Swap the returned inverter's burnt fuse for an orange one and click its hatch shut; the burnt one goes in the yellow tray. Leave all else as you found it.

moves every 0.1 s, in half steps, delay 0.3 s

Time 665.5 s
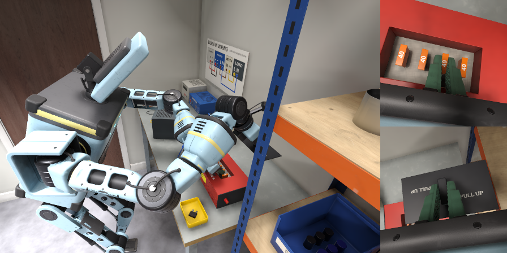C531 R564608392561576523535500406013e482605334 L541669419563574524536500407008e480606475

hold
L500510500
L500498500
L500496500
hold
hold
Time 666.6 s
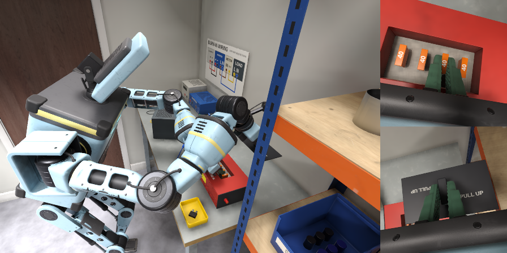C531 R565608392560576523535500406013e482604334 L541669419562575523536500407008e480606475

hold
hold
hold
L494484499
R500502502 L488464497
R492510510 L484440498500508500500
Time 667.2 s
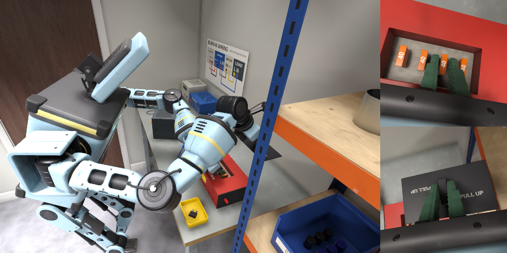C531 R564608392560576523535500406013e482605334 L541668419562575523536500407016e480605475

R481524522 L480426506500516500500
R472540535 L484428533500522500500
R463552547 L491438559500524502500
R457560554500498502500 L498456580500524502500
R454562557 L503470589500524500500e477472610
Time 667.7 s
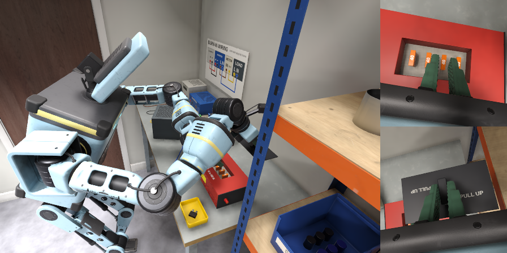C531 R561613396561576523535500406013e482608333 L536653422564575517526500403016e479595485

R454562557 L504476591500522500500
R452564557 L506478590500522502540
R455570553 L505482587500520502540
R458568552 L505480579500518500536
R463576545 L503484560500514500500
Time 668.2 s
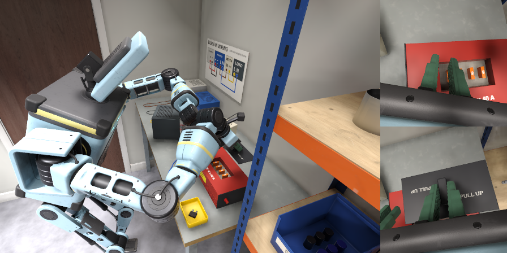C531 R548630411560577523536500407013e482618336 L537643445566575502504500400024e473589515

R472582535 L501490539500510502500
R483580521502498500500 L502494519e488494516
R492570510e491532496 Le495492503
R495554503 L500500500
R498534500
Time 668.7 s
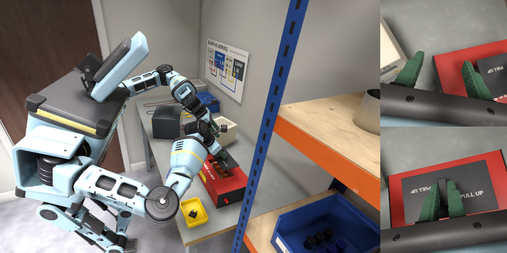C531 R540651422560577523536500407013e480630340 L538640460565576494492500400060e465589530

R500518500
hold
R500500500
hold
hold
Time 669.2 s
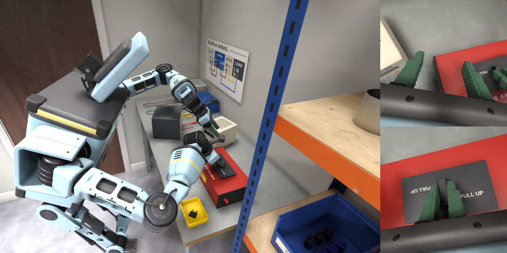C531 R539660423560577524537500407013e479633339 L538640460565576495492500400060e465588530

R500502502
R500506502500502500500
R500510500
R500510500
R500510500
R500508500
hold
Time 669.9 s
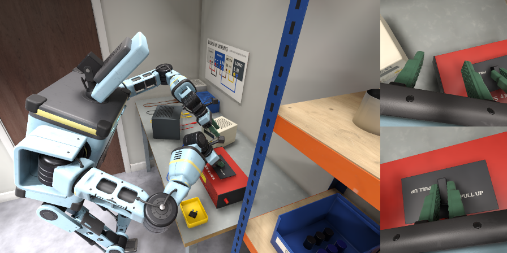C531 R539662423560577523536500407013e479634339 L538640460565576495492500400060e465588530

hold
R500510500500500500500
R500516500
R500522500
R500526500
R500528500
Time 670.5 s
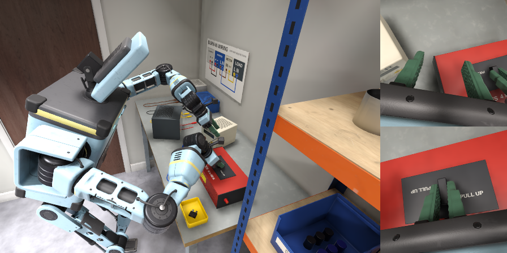C531 R539663423561576523536500407013e479635339 L537639460565576495492500400060e465588530

hold
hold
R498512500
R498500500
R498498500
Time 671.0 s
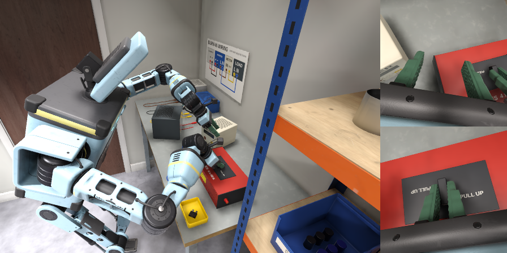C531 R539663423562575524536500407013e478636339 L537639460565576495492500400060e465588530

hold
hold
R498496500 L500500500
R498496500500500502522
hold
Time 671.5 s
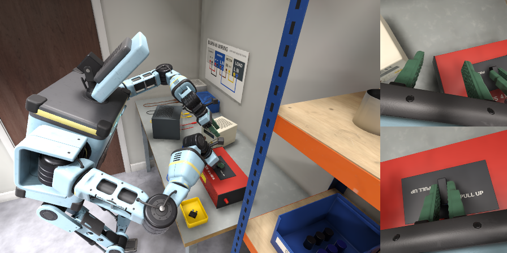C531 R539663423561576523536500407013e479635339 L538640460565576495492500400060e465588530

hold
hold
R500500500500500502535
R496484499
R491464496
R481442492
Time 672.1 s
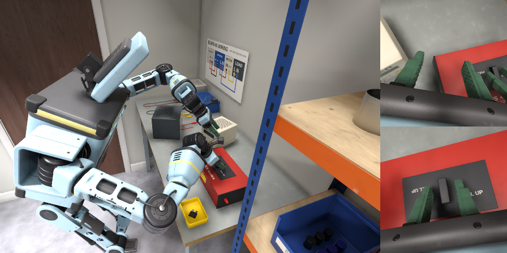C531 R539662423560576523536500407042e479635339 L538640460565576495492500400060e465588530

R472426489
R466422486
R466426486
R472442488500500500500
R481462492
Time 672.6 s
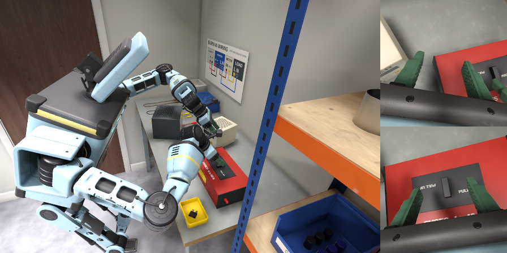C531 R534648421560576523536500407070e480628337 L538640460565576495492500400060e465588530

R491482496
R498494500
hold
hold
hold
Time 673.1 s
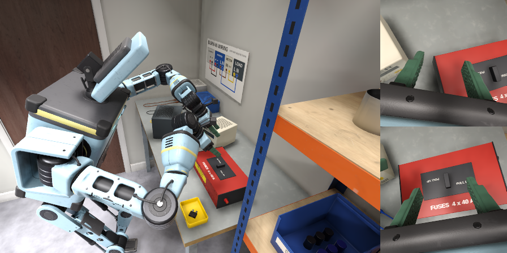C531 R528637419560576523536500407070e481624336 L538640460565576495492500400060e465588530

hold
hold
hold
hold
hold
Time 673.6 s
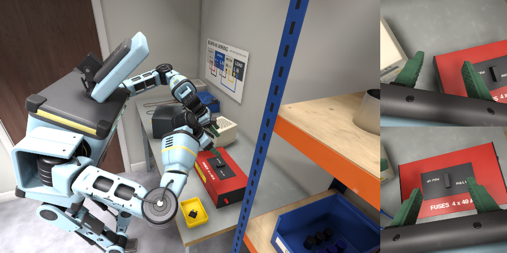C531 R529637419560576523536500407070e481624336 L538640460565576495492500400060e465588530

hold
hold
hold
hold
hold
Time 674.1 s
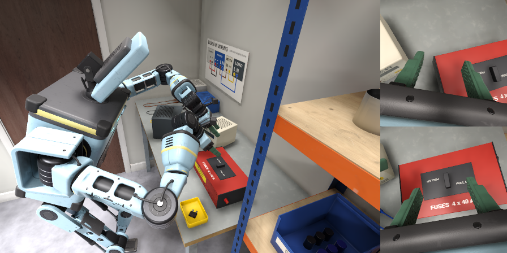C531 R529637419560577523536500407070e481624336 L538640460565576495492500400060e465588530

done
